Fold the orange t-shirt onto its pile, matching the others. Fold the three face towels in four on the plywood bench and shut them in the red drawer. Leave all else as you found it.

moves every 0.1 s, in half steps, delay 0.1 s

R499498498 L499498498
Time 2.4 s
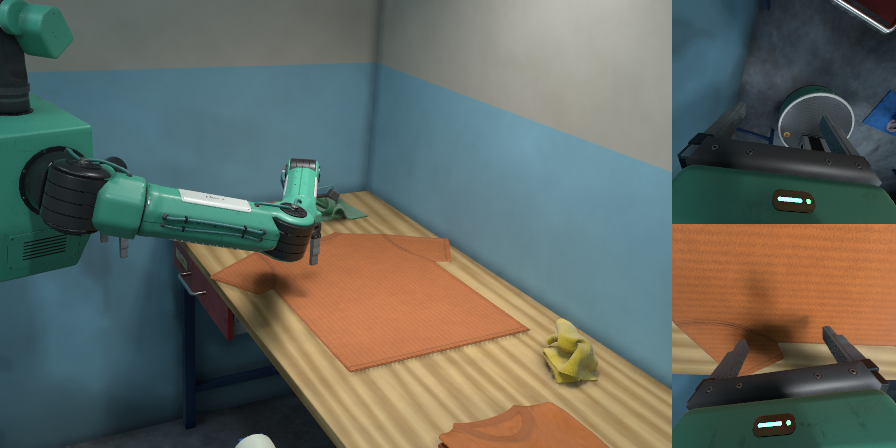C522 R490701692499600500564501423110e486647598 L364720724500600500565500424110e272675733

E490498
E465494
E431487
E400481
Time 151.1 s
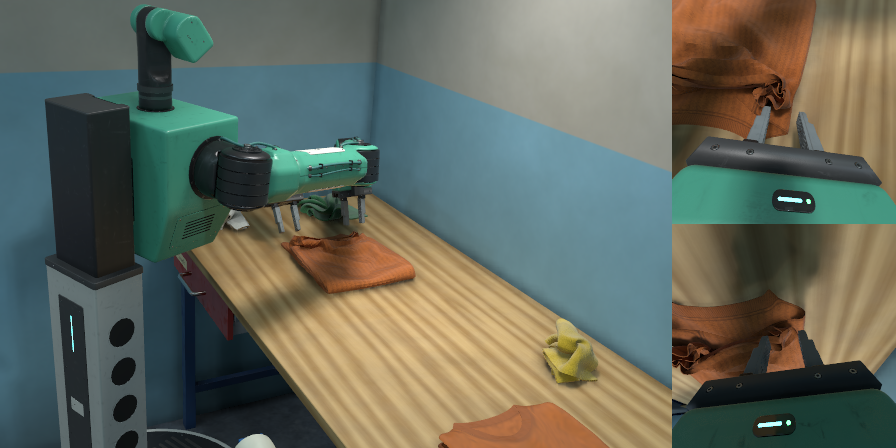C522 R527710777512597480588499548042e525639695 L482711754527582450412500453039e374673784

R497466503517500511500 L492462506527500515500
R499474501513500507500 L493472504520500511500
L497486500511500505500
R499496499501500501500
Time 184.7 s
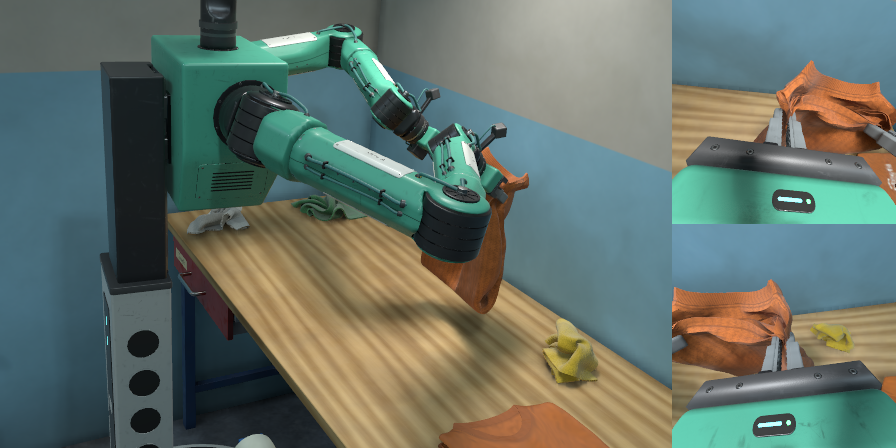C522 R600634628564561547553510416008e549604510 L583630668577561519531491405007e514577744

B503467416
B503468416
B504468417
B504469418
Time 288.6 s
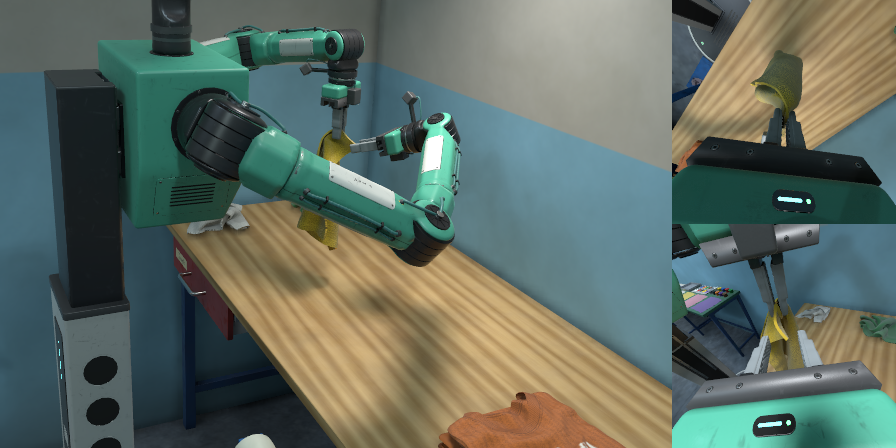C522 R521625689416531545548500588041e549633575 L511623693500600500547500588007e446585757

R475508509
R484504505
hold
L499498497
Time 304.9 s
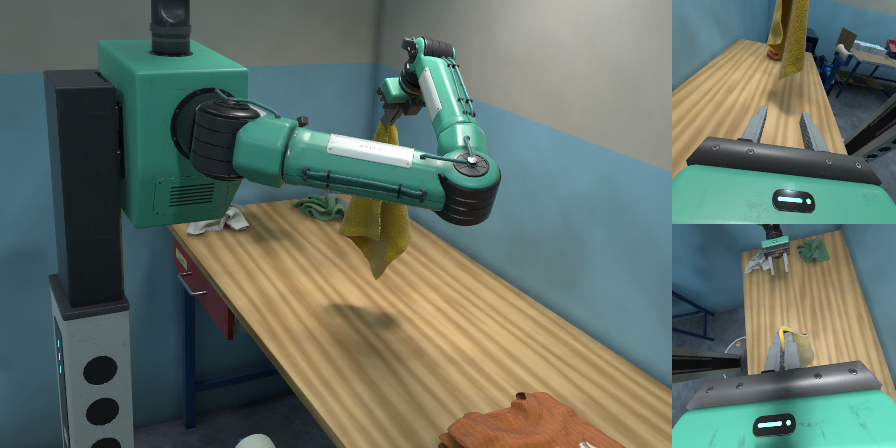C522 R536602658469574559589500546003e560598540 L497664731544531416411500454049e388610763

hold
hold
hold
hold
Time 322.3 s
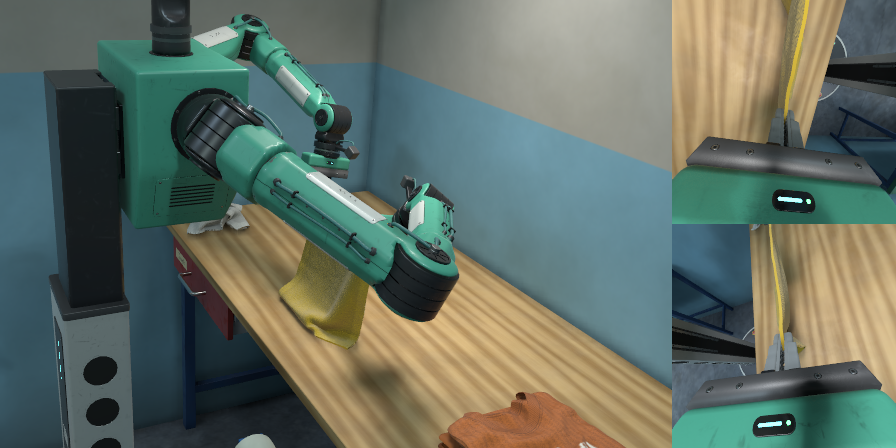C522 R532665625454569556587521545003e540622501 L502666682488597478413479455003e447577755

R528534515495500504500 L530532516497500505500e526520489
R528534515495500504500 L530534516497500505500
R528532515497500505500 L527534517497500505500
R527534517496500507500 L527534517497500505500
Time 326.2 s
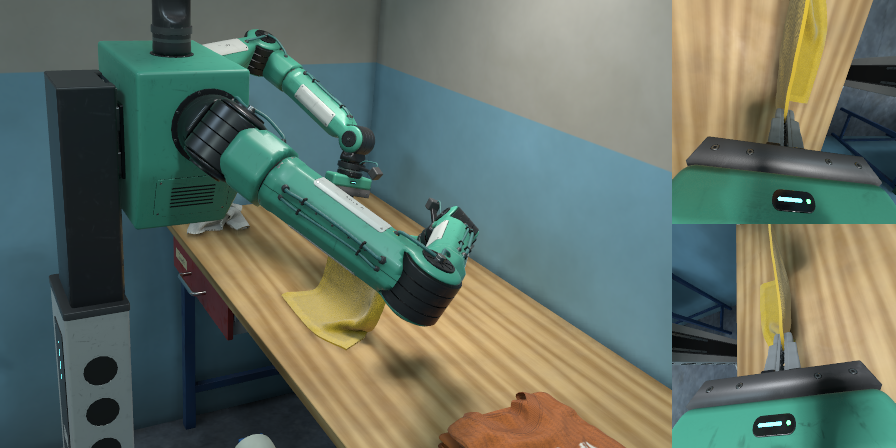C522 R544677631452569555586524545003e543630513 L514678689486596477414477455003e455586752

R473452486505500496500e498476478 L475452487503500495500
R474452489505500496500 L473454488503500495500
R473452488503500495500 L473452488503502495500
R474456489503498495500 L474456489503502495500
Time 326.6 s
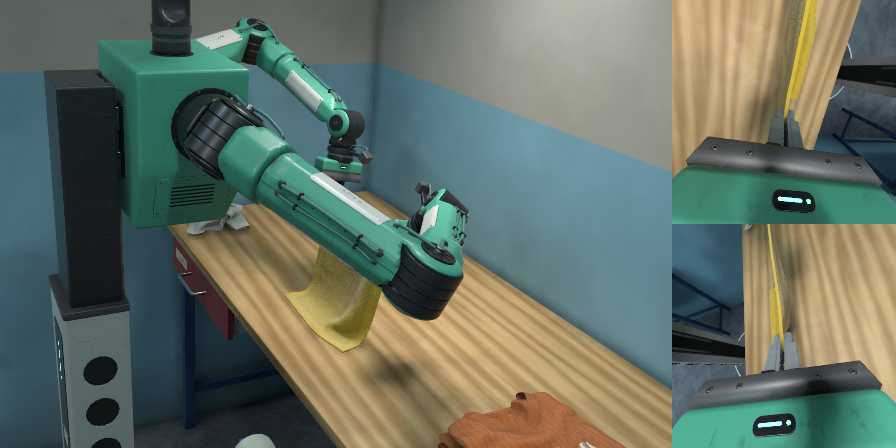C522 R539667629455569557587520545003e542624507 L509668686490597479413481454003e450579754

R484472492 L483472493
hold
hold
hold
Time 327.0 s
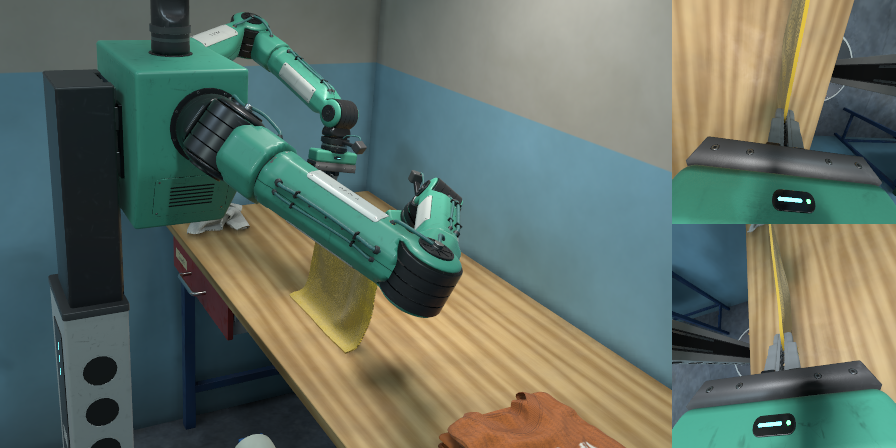C522 R536663627456569557587518546003e541622504 L506663685491598480413483455003e448576755

hold
hold
hold
hold
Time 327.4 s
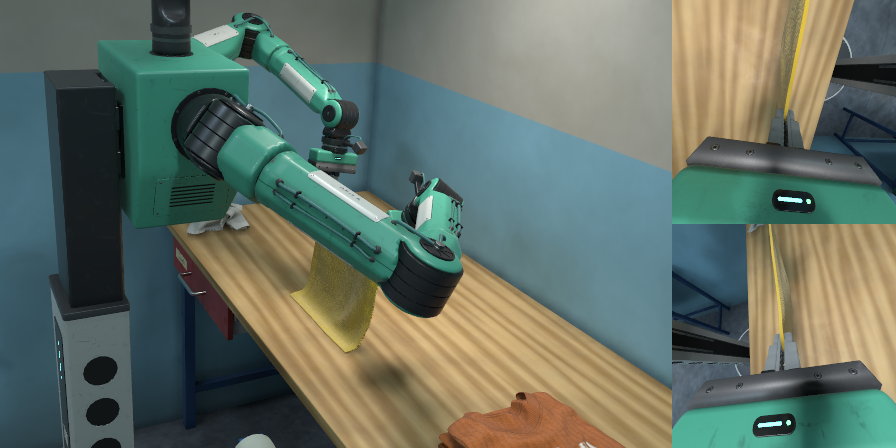C522 R536663627456569557587518546003e541622504 L506663685491598480413483455003e448576755

hold
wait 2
R497496501
hold
R509502505499500502500 L507504504498500504500e513500493
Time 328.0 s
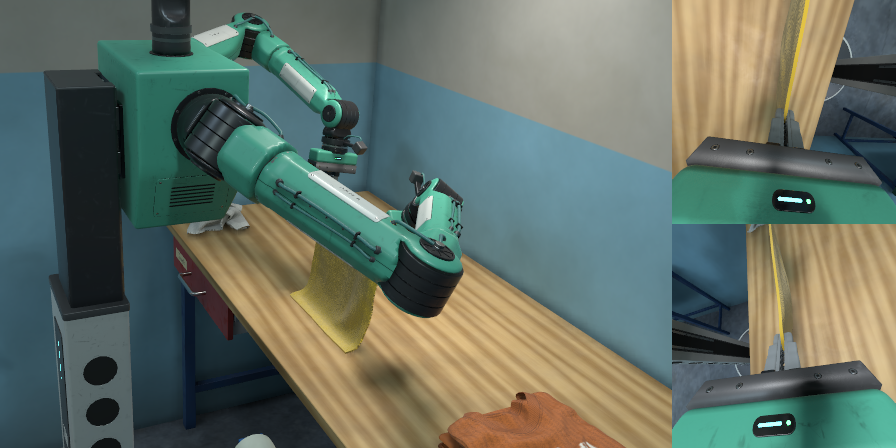C522 R536663627456569557587518546003e542622504 L506663685491598480413483455003e448576755

R523510512496500507500 L523510512496500507500
R534516518494500511500 L535514519495500509500
R536516521494502511500 L536518521494500511500
R536516521494502511500 L536516521494500511500
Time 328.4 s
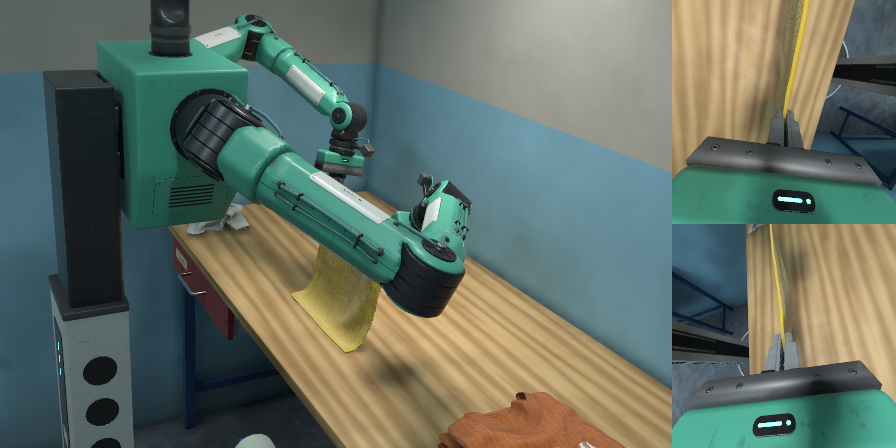C522 R541665629453569555586523545003e543624508 L511665687487597478414478455003e451577754

R535516519494500511500 L535516519494500511500
R532518517496500507500 L532518517496500507500
R528524515496500503500 L528524515497500505500e529520484
R525528513497500501500 L526528516
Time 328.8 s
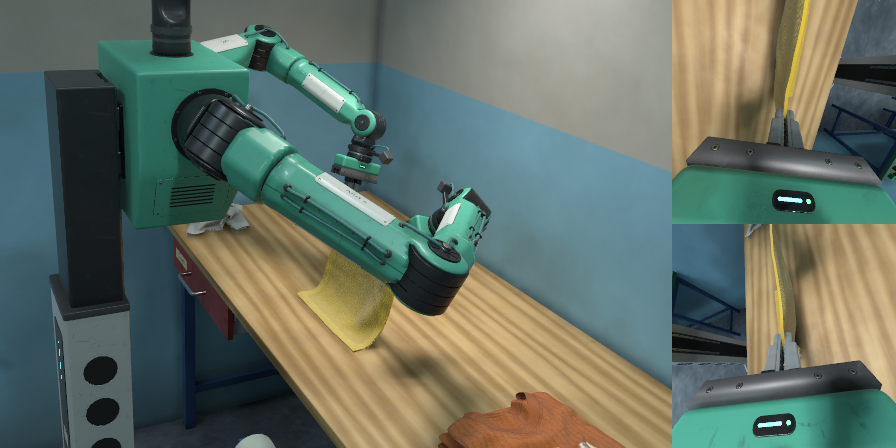C522 R549669634448567553584531544003e546627516 L519670691479594474416469456003e456583751

R525528513499500502500 L524528515
R526528516499500502500 L524528515499500502500
R526528516 L527528514
R527528514499500502500e509508534 L528528515499500502500
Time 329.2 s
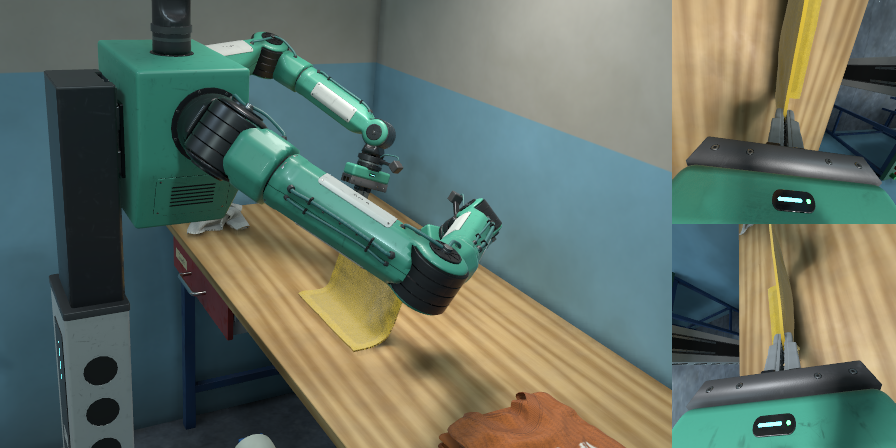C522 R555675637447567552584533544003e547630522 L525676695478594473416467456003e461587748

R527528514 L527528514499500502500
R525530513499502502500 L525530513
R521532511 L520532513
R519532510 L519534512e521524482
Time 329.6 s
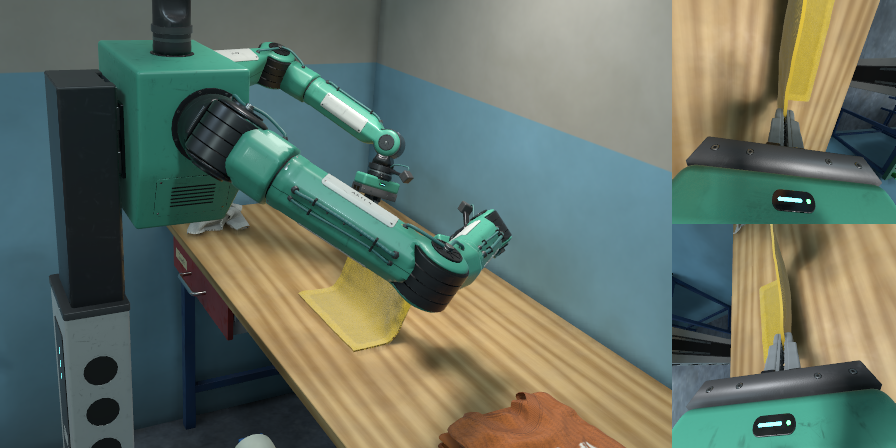C522 R561682640446566552583534544003e548632529 L531683698476593472417466457003e465593745

R519532512 L519534510e522526480
R519534510 L521534511e520528479
R519534510 L519534510e524528476
R519534510 L519534512
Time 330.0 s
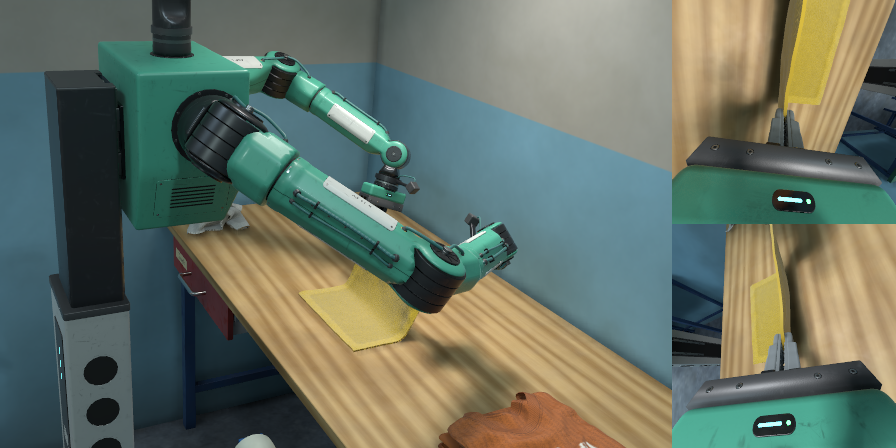C522 R566689643446566552583534543003e548635534 L536690700476593472417466457003e469598742

R519534512 L519534510
R514524507 L513524509
R504510505 L505510503
hold
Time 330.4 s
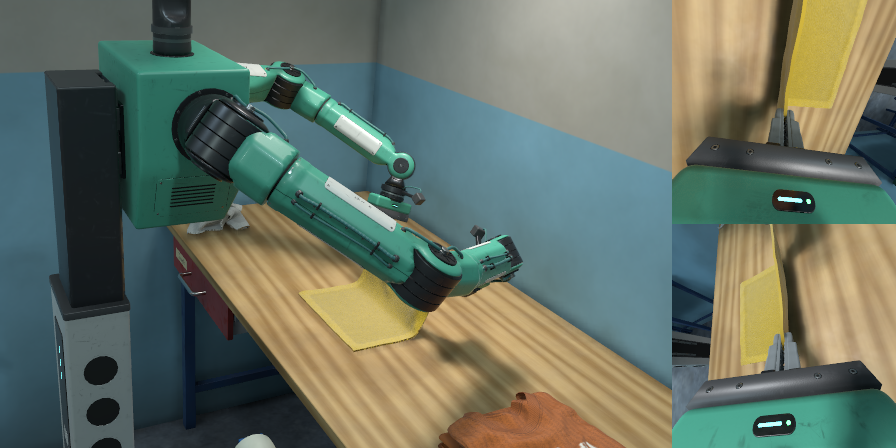C522 R570697645446566552583535543003e548638541 L540698703476593472417466457003e472603738

hold
hold
hold
hold
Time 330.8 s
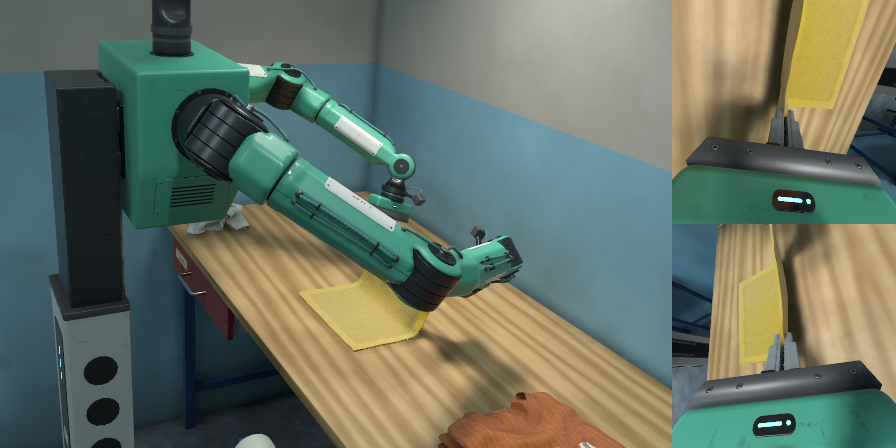C522 R570697645446566552583534543003e548638541 L540698703477593473416466457003e472603738

R498498499
hold
hold
R488496494506498489500 L487496495506500489500
R476496490510498481500 L476496490510500481500
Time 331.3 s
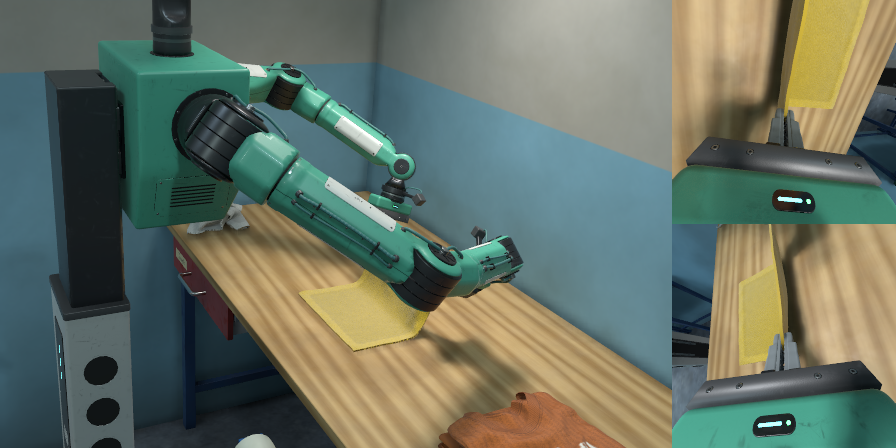C522 R570697645446566552583534543003e548638541 L540698703477593473416466457003e472603738

R469494486513500475500 L469494486513500475500
R468494483513500475500e488496446 L469494486513500475500e471466525
R472496485513500475500e488494451 L471494487513500475500e477466522
R473498486513500475500 L472496488513500475500e479470518
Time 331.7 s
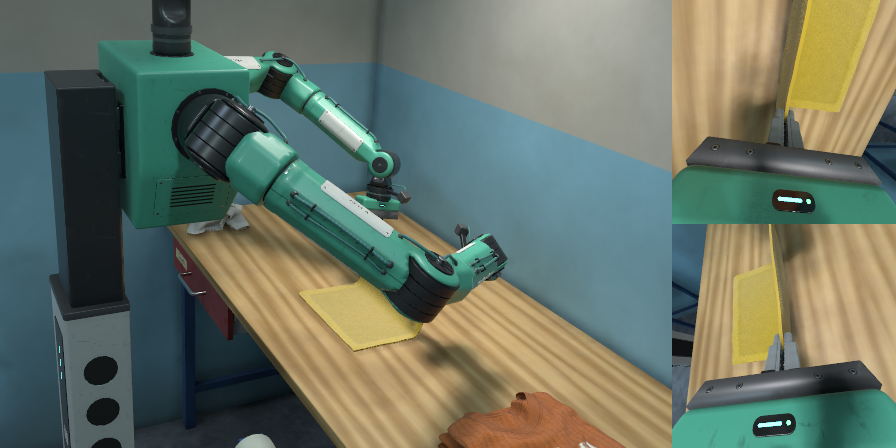C522 R565696642457570557587516546003e545638529 L535697700492598481412484454003e466597744

R471502487513500475500 L472502485513500475500
R467506485513500475500e489504478 L467508485514500473500e477494517
R465508484513500475500 L465508484515500472500e473514517
R466508482515500476500 L465510484513500471500
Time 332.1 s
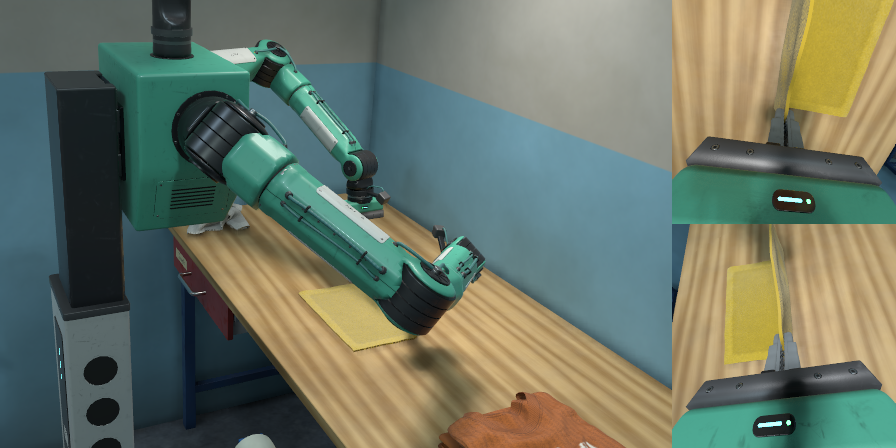C522 R559697639470571564589496546003e542638519 L529698697511599491411506454003e461592748

R466510482513500475500 L465512484513500471500
R467510485513500475500 L468512483515500472500
R467512485511500479500 L470514484513500475500
R468516483509500482500 L471516487511500479500
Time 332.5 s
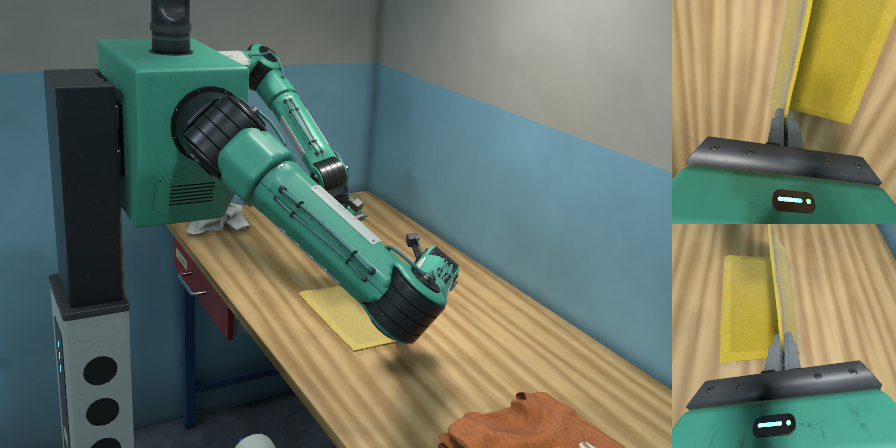C522 R552699636483569571586475545003e537637510 L522700693531595501415528456003e455596752

R467520485508500484500 L471518487511500479500
R467522485508500484500 L469520486511500479500
R467520485507500486500 L469520486510500481500
R469520486507498486500 L470520484510500481500e491546495
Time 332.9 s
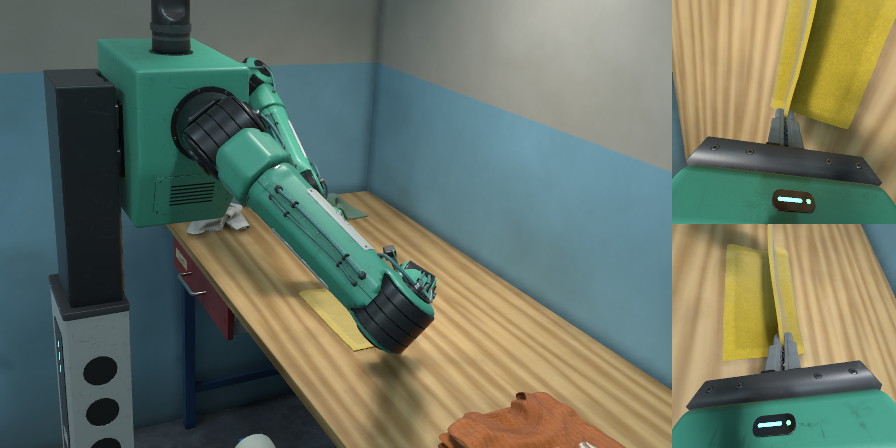C522 R546704632492565575582462542003e532638504 L516704690545589508420544459003e450606753

R472520485506498489500 L473520486508500484500
R473520486505500494500 L475520487506500488500
R475518487503500495500 L475520487505500491500
R474520489502500496500 L475520487505500491500
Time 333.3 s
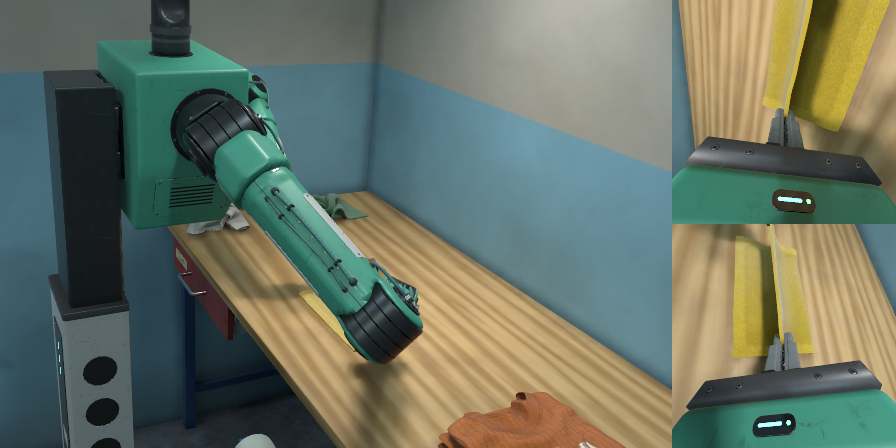C522 R540708629496562578578453541003e528640500 L510709687555582513426555462003e448615752

R474520489502500496500 L474520489505500491500
R476518490503500495500 L476518490505500491500
R483510493 L484512492
hold
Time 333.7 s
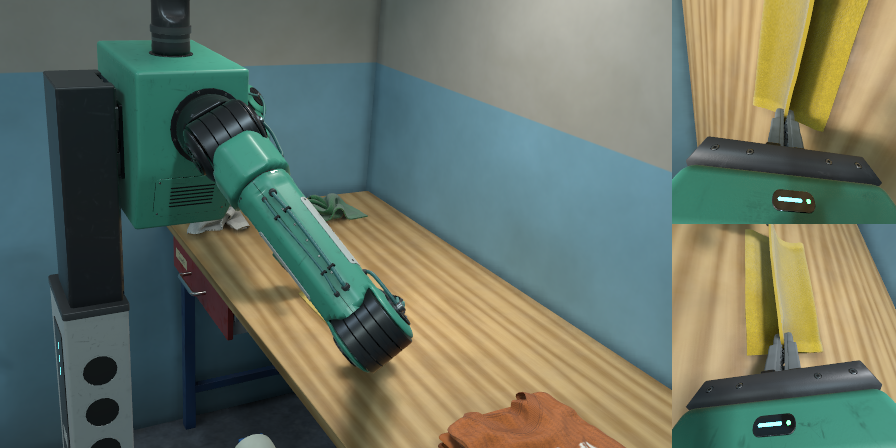C522 R535713627498561579577450540003e524643498 L505714685560578516430561463003e446623751

hold
L499498502
hold
hold
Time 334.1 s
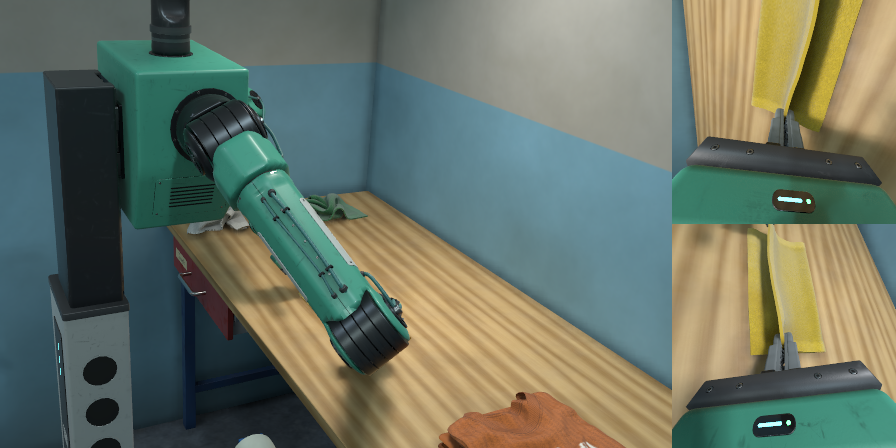C522 R535713626498561579577450540003e523643498 L505714684560578516430561464003e446624750

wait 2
R493504496 L492504498501500498500
R488510494 L487512495502500496500
R483514493 L484514492
R483514493 L484514492502500496500e487526495
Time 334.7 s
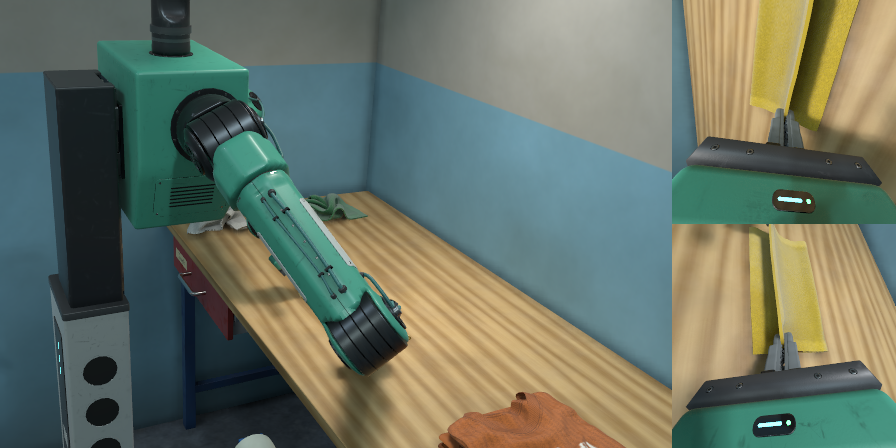C522 R534715626498561579577450540003e523643497 L504716684561577517431562464003e445625750

R483514493 L486514493e480530496
R484512492 L485514494502500496500e477530497
R489506494
R496502498 L495502497
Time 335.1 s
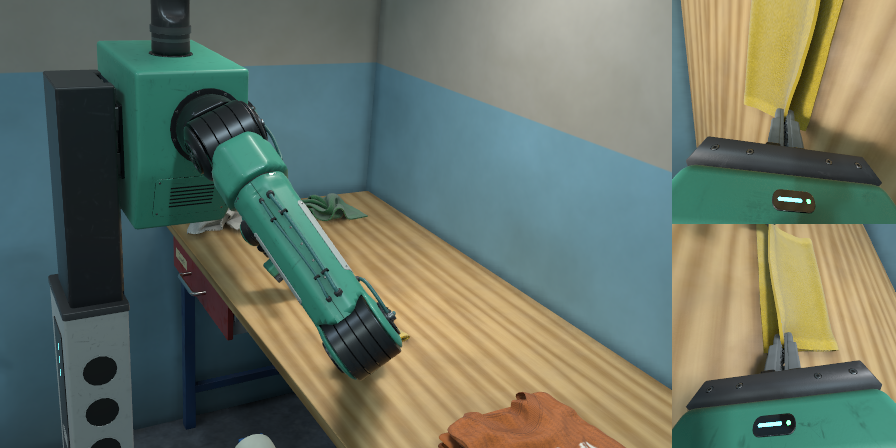C522 R530718624498561579577450540003e521645496 L501719682562576517432564465003e441631749

L498500499
hold
hold
R497498501500500500506 L498498499498500499510
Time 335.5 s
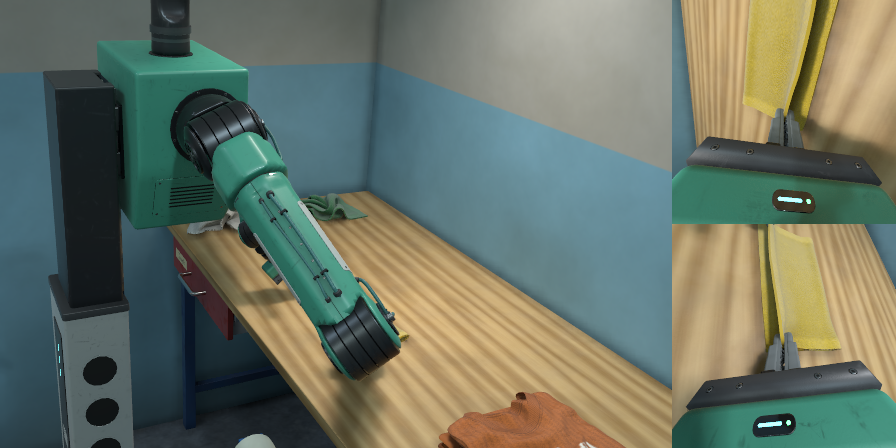C522 R530718624498561579577450540003e521645496 L500719682563576518432564465003e441632749

R496496498 L496496500500500500506
R495496497500500500508 L496496500501500498503
R495496497 L496496500
R495494497500500500508 L496496500500500500508
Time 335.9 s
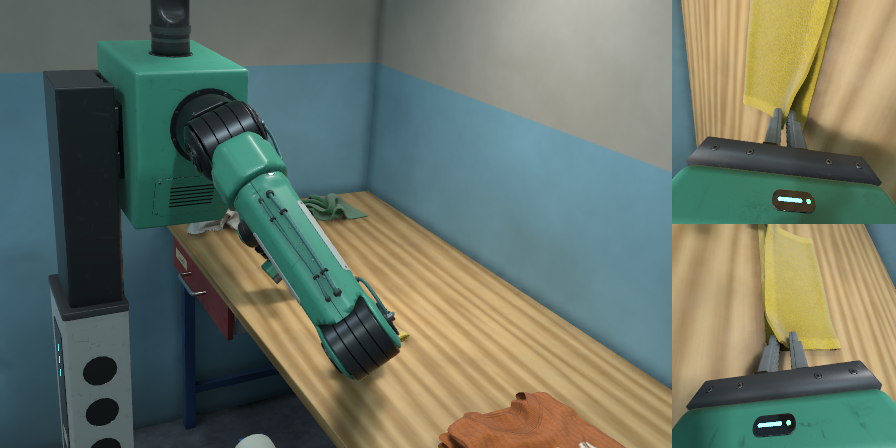C522 R530718624498561579577450540016e520645496 L500719682563576517432564465016e441632749

R495494497 L496494500
R494494495 L494494499
R495490484 L485492503
R498486474 L475490509
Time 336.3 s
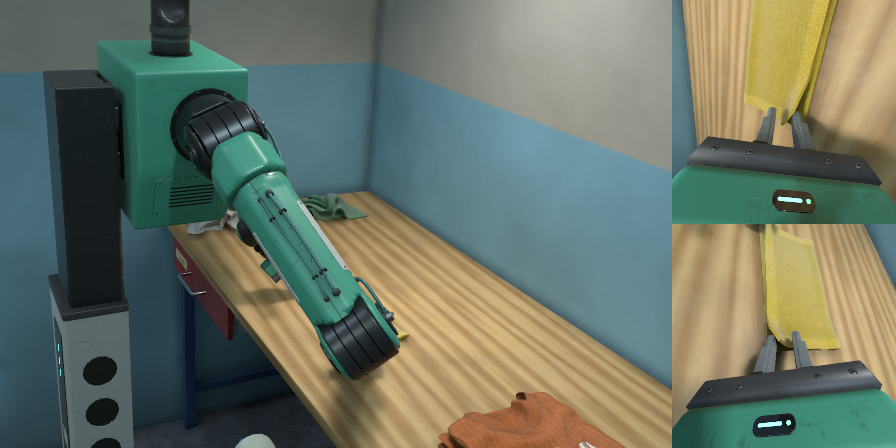C522 R529717623498561579577450540024e520644495 L499718682563576517432564465024e440631749

R498484470 L471488512
R498480470500500500510 L469484511500500500507
R501470471 L468472515
R507460474500500500510 L467456516500500500505
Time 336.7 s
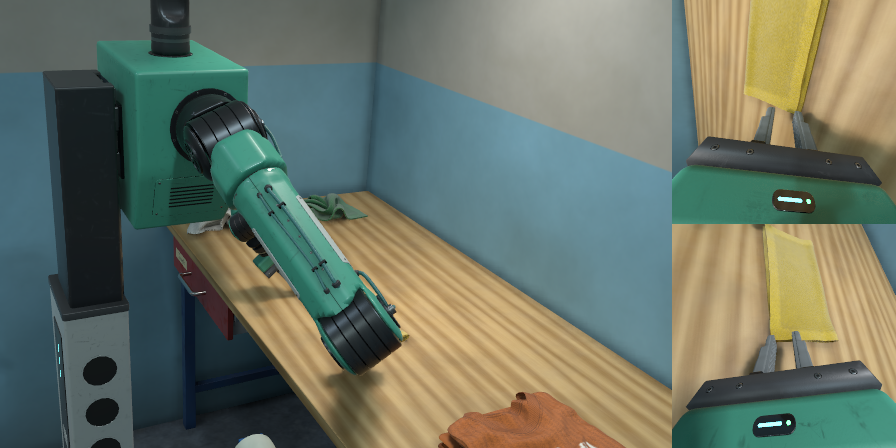C522 R529714617498561579577450540032e520638490 L494716684563576517432564465031e435630752

R509454478 L466450518
R509454478500500500508 L466450518500500500504
R509454478 L466450518
R509456478 L467452516e445478519
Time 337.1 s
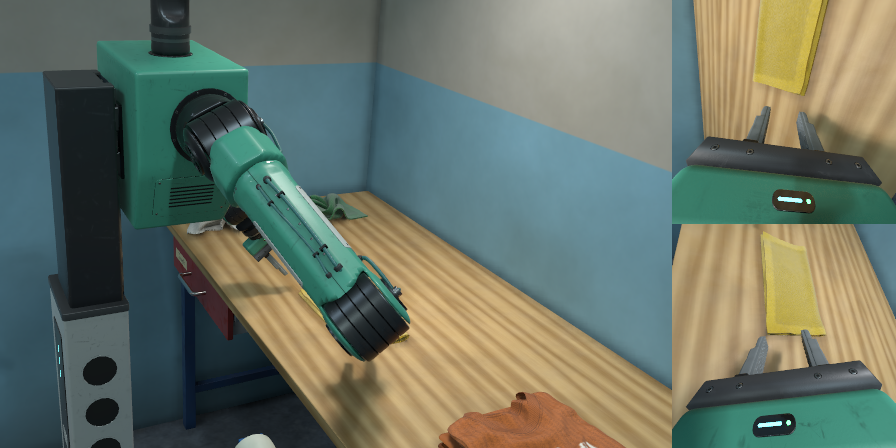C522 R532705612498561579577450540050e522629485 L487706688563576517432564465040e427624757

R505472487 L478470511e458490512
R500490496 L491490504
hold
hold
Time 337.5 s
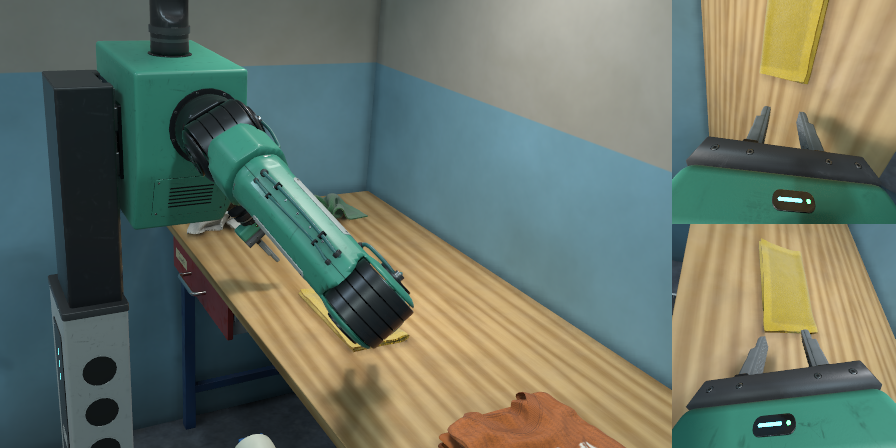C522 R533699609498561579577450540050e522623483 L482700690563576517432564465040e419621760

hold
hold
R496498500 L496498498
R496498500 L496500498
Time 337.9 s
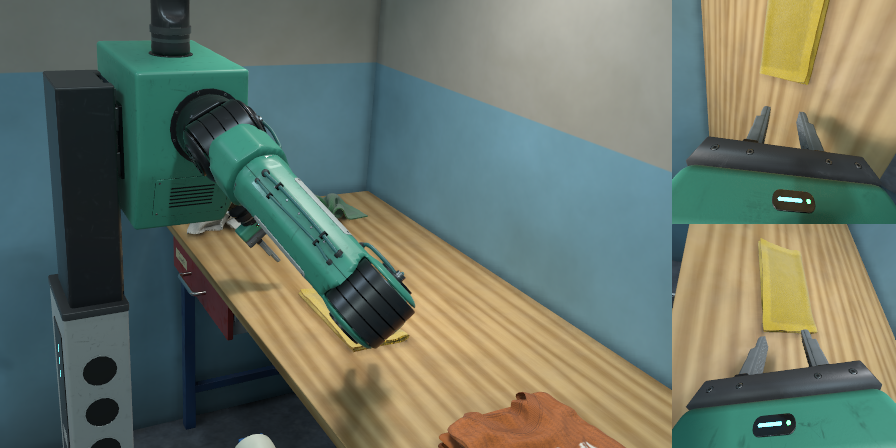C522 R533699609498561579577450540050e522623483 L483700690563576517432564465040e419621760

hold
hold
hold
R499500506495512506500 L483498507
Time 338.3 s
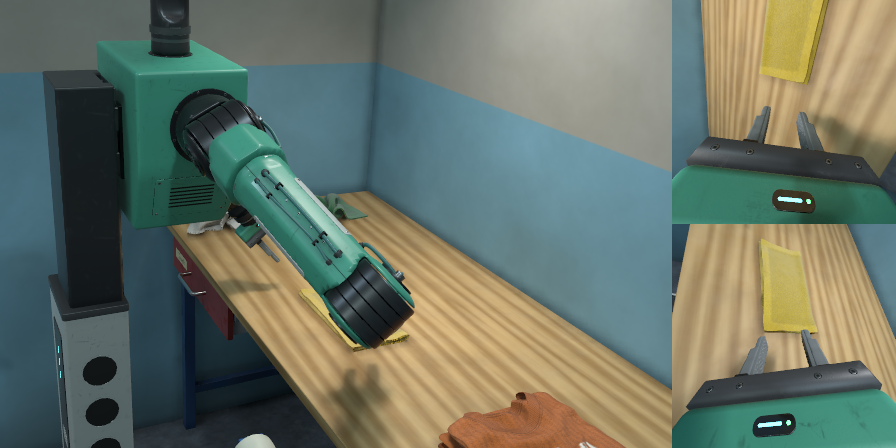C522 R533699609498561579577450540050e522623483 L483700690563576517432564465040e419621760

R501504512491526513500 L468498513501498503500
R502504514487532516500 L462498516e456494506
R504504514487532516500 L463498514501498503497e446498508
R506504514487532516500 L463500514500498504497e448498504
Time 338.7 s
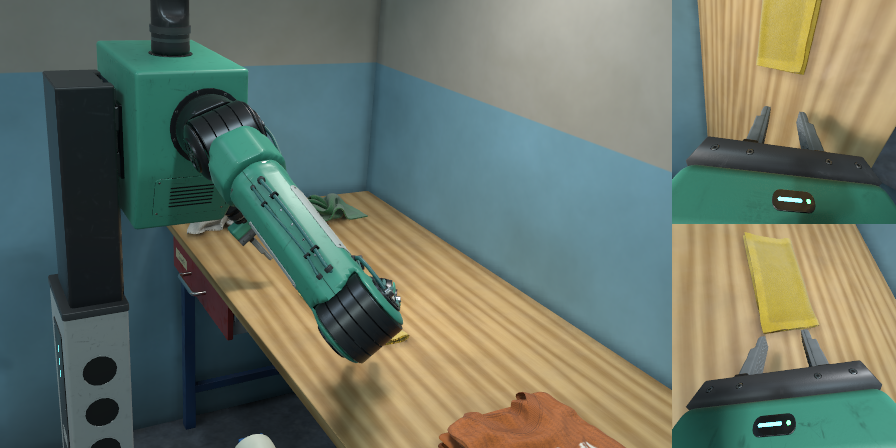C522 R534700611506567574587461529050e519629483 L477700693561577518431563464040e413620761

R504504514487532516500 L465500515e460490504
R505504512487530516500 L467498516500500504500e463482506
R505504512489530517500 L465498515500500504500e467482503
R504504513489532517500 L463498515500498504500e463486501
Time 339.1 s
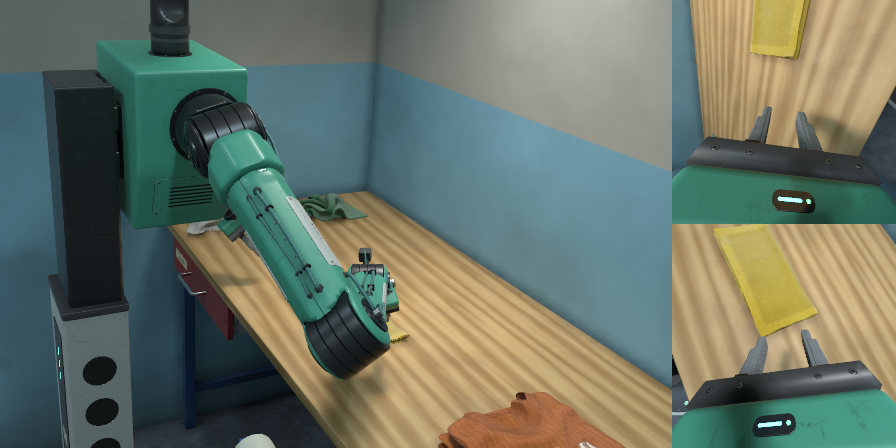C522 R535702614513575565596474511050e516639487 L469700696558579519429561464037e403618762

R504504513487532516500 L465498515501498503500e455490499
R504504513487530516500 L465500515501498503500
R502504513487530516500 L463500515500498504500
R505504512487530516500 L465498515500498504500e454486496
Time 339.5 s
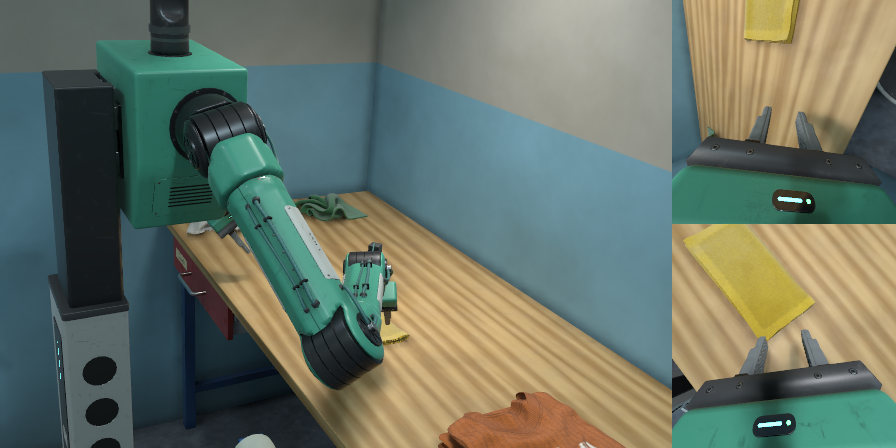C522 R536703617516582555599487490050e514648493 L462700699556580520428559463037e394615762

R505504512487530516500 L465498515501498503497e446488495
R502504513487530516500 L463500515501498503500
R502504513487532516497 L464500513500500504500
R505504512487532516500 L466498514500500504500
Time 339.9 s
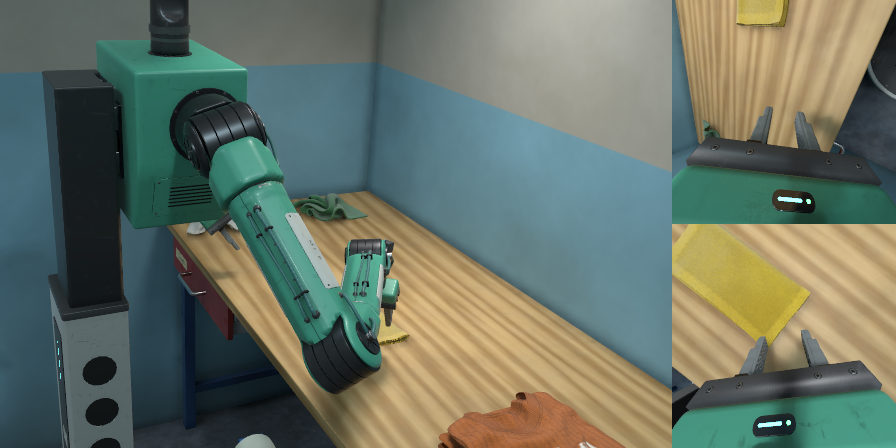C522 R537704619517589543595497469050e515656502 L454700703553582521427557462034e384612762

R505504512489530517500 L465498515501498503500
R505504512489530517500 L465498515503498504500
R505504512487530516500 L466498514502498505500
R505504512487530516500 L466498514
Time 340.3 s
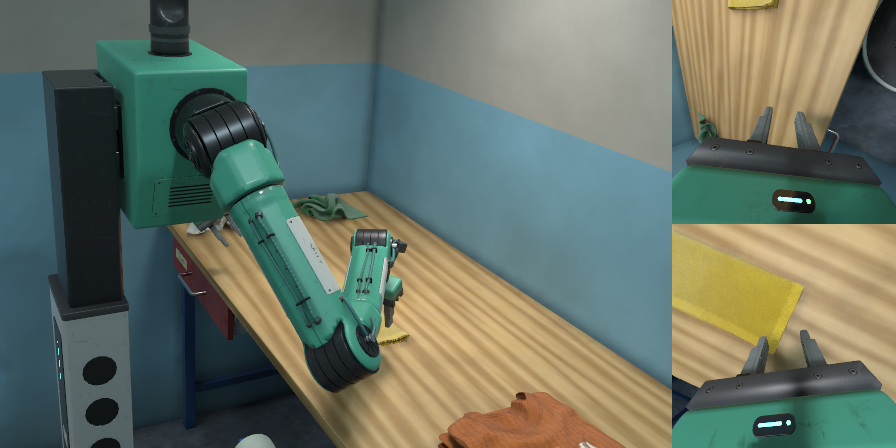C522 R539705622513594531585505447047e516662512 L447700706551583522426555462034e376607761

R505504512487530516500 L464500513500498504497
R505504512487530516500 L464500513
R505504512487532516500 L466498514500498504500
R505504512488532514500 L465498515
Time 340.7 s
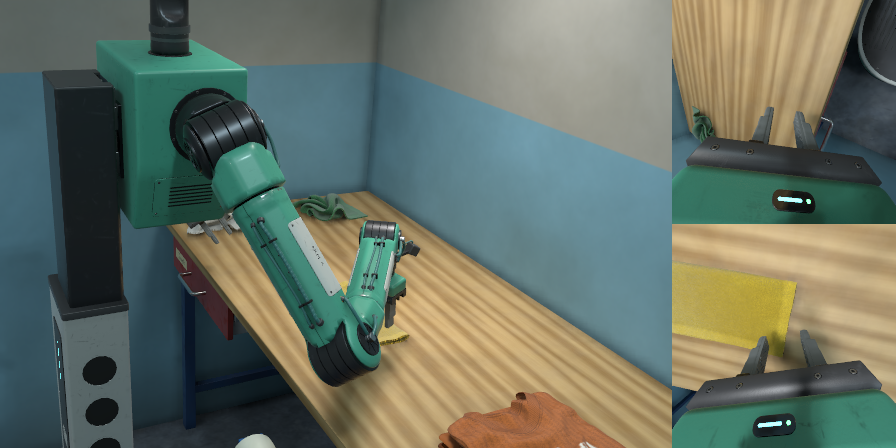C522 R540707625507598519570509429047e516667523 L440700710548585522425553461031e368602759

R503504511487530516500 L463498515501498503500
R503504511489530517500 L464500513502498505500
R505506512490528515500 L467502512
R503516508493518510500 L466512514504500497500
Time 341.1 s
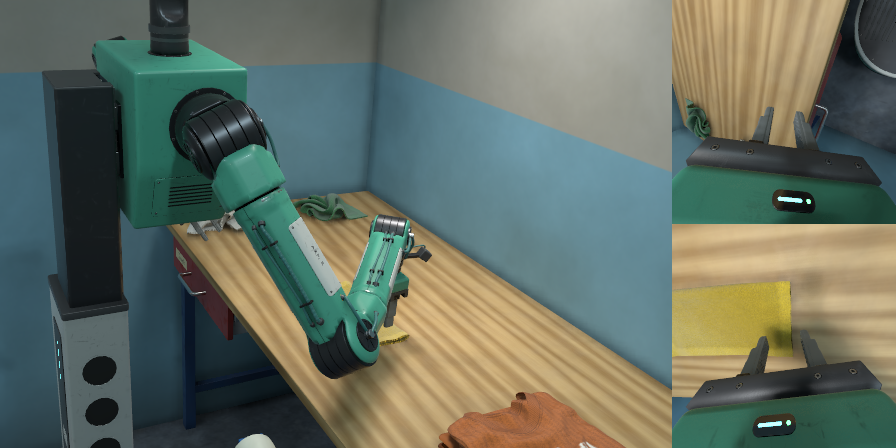C522 R541708628498599510551510414047e517670533 L432700713545586523423551460031e361596756

R497526505 L465522515506500489500
R494532503 L465528515507500486500
R496532503 L463530515507498486500
R498532504 L466530514507498486500
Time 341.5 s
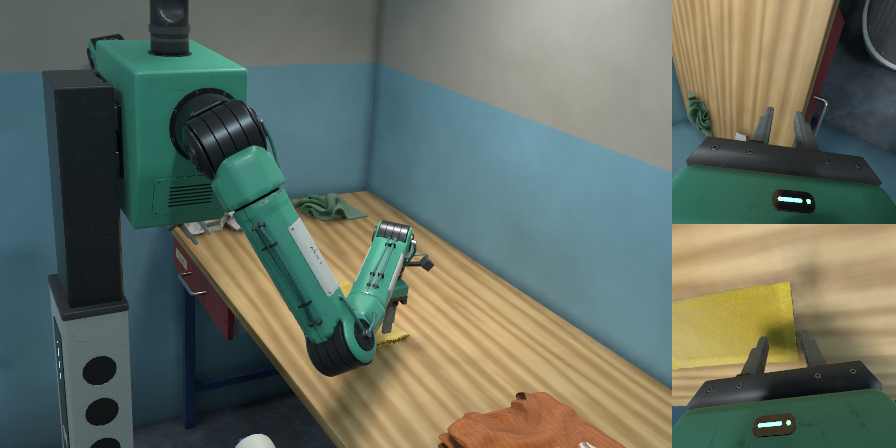C522 R540714630495600508546509412047e516672537 L425705717551582527427558462031e358594755

R497530505 L468526513507500486500
R497518501 L478516507
R498504499
hold
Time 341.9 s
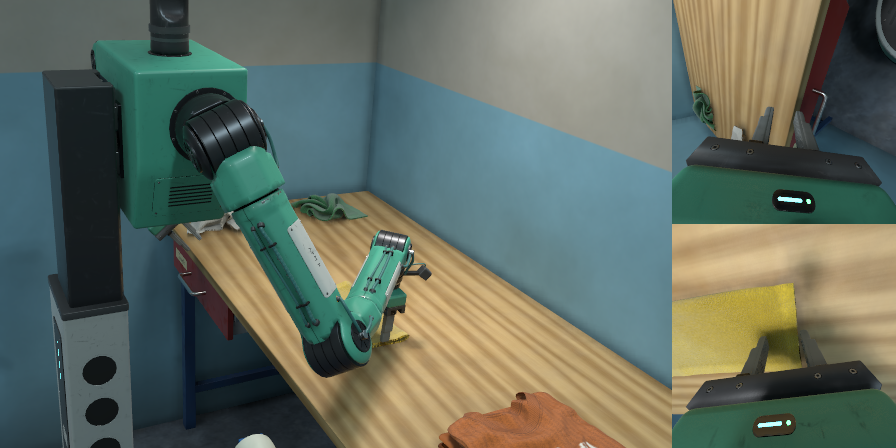C522 R540719631495600508546509412047e514673538 L419710719557576530432564465031e360597756

hold
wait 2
R499498497 L501498498
R500498496
hold
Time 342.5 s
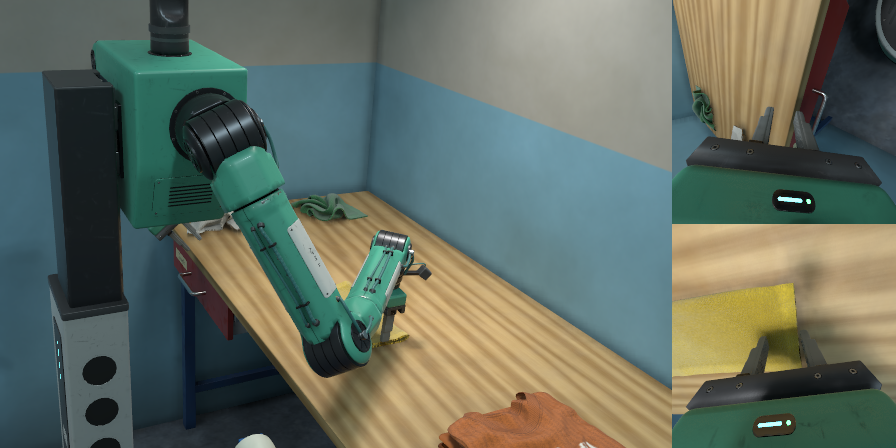C522 R540719631496600508546509412047e514673538 L419710719557577530432564464031e360597756

hold
hold
R501506498 L499498497
R501512498
R500514496
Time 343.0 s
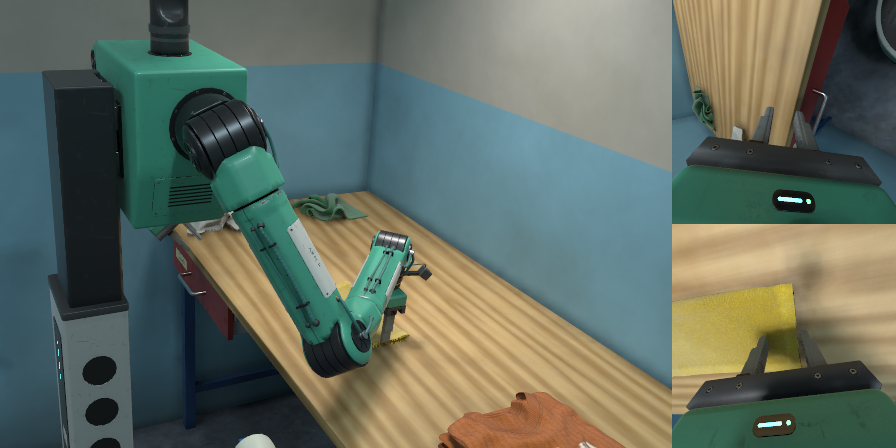C522 R540719631496600508546509412047e514673538 L419710719557577530432564464031e360597756

R500514496
R500516496
R499514497
hold
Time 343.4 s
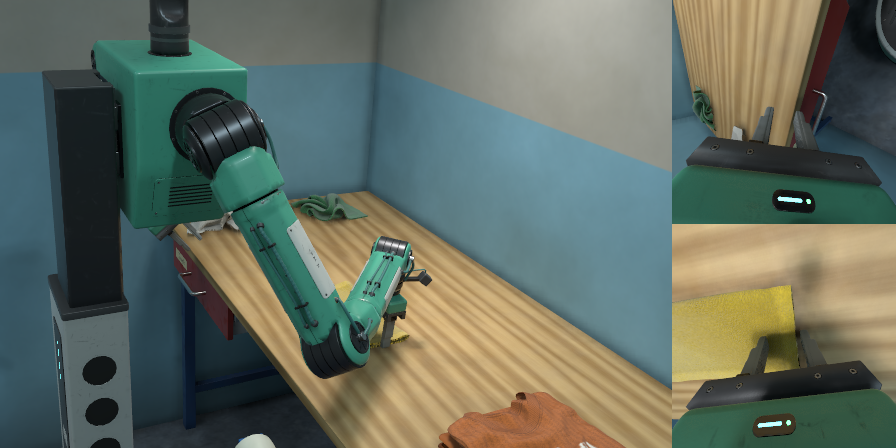C522 R541723630495600508546509412047e513673538 L419710719557577530432564464031e360597756

R499504497
hold
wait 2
R498504499500500500495
R497504501500500500490
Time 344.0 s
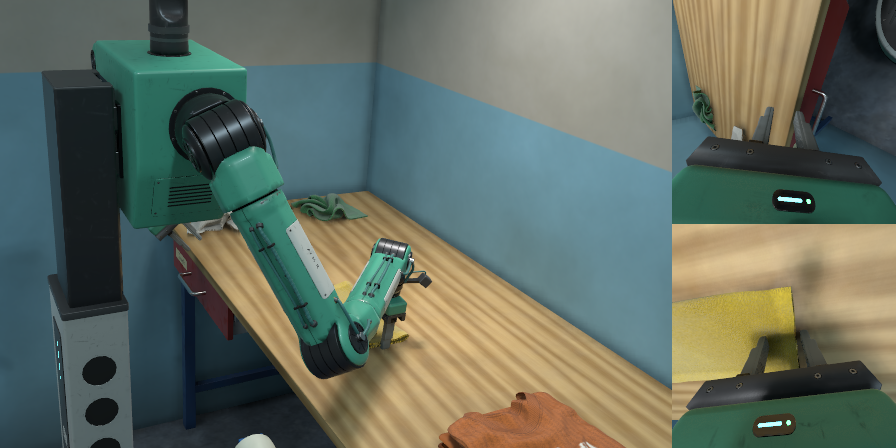C522 R541723630495600508546510412047e513674538 L419710719557577530432564464031e360597756

R496504503502500501500
R496504503502500501495
R495504502
R495504502502500501495
